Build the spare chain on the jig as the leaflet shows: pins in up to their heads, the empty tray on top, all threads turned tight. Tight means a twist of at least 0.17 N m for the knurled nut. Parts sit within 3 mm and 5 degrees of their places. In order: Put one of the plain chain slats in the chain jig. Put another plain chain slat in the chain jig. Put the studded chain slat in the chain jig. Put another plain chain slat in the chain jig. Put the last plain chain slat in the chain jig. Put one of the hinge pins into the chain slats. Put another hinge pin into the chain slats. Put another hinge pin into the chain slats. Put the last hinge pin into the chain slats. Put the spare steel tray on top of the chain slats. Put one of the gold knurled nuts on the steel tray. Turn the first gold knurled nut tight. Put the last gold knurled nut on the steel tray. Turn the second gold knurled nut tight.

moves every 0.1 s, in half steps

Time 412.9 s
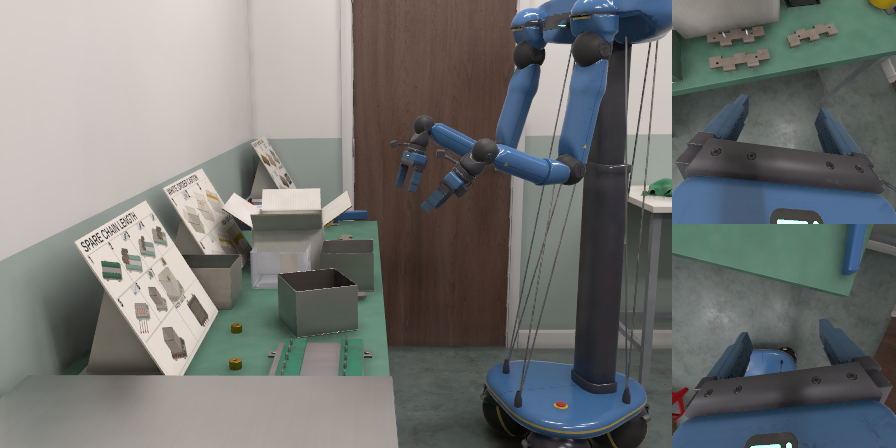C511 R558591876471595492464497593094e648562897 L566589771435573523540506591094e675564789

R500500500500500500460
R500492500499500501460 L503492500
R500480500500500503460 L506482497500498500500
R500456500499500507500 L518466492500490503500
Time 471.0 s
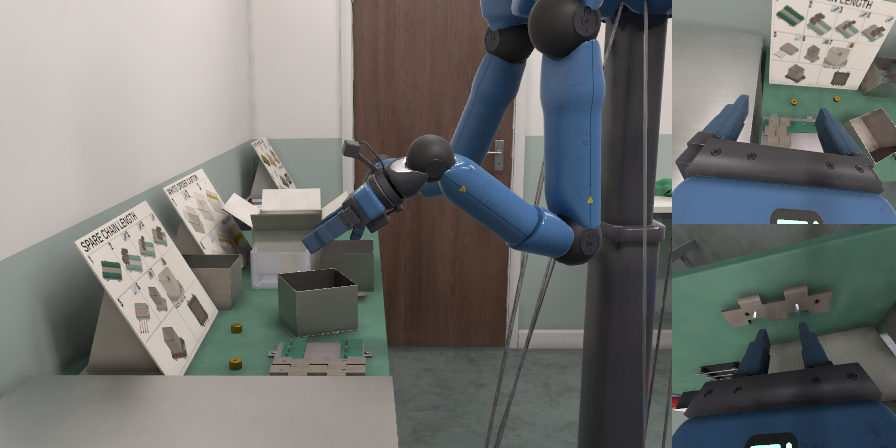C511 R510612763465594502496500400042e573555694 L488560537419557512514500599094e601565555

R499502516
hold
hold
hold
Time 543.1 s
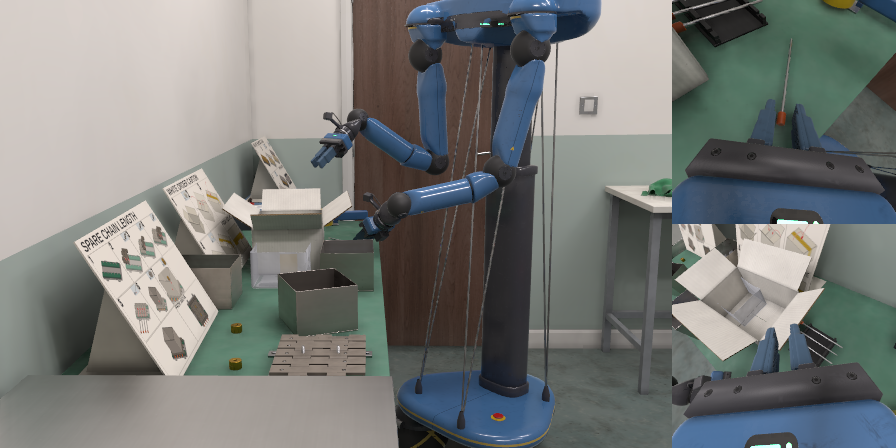C511 R481561816441557443431500572019e584565868 L515622802451561563579500561026e619563777

L503500500500500500474
L503500500
hold
hold
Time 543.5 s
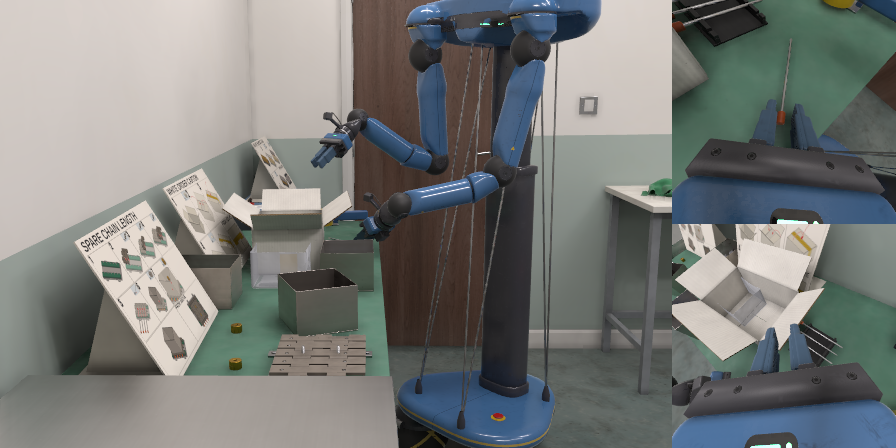C511 R481561816441557443431500572019e584565868 L515622802451561563579500561016e620563777

hold
hold
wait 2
L500492500
L500480500
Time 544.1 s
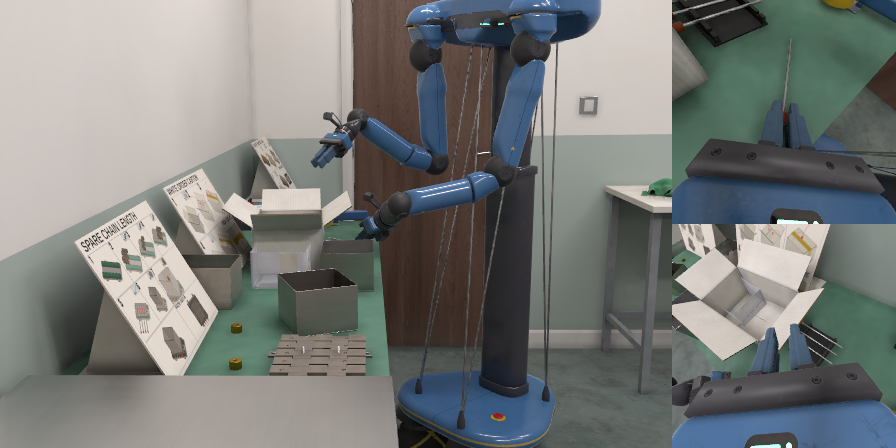C511 R481561815441557443431500572019e584565868 L515621802451561563579500561011e620563777

L500464500
L500448500
L500430500
L501414501
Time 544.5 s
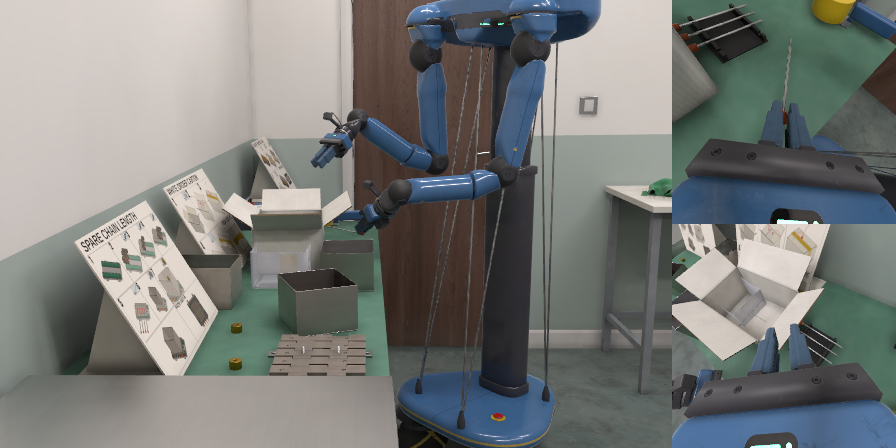C511 R481561815441557443431500572019e584565868 L515610802451561563579500561011e622564777

L501398501
L500388500
L499382501
L499382501
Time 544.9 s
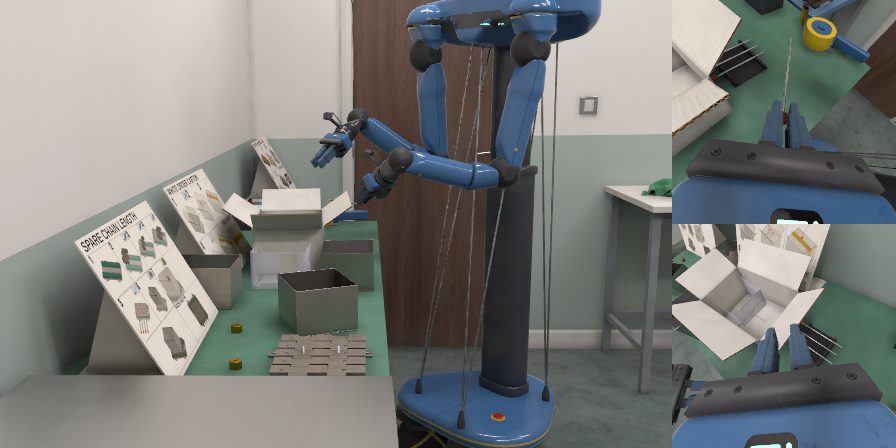C511 R481561816441557443431500572019e584565868 L516585802451561562579500562011e622563777

L500392500
L500406500
L500434500
L499462501
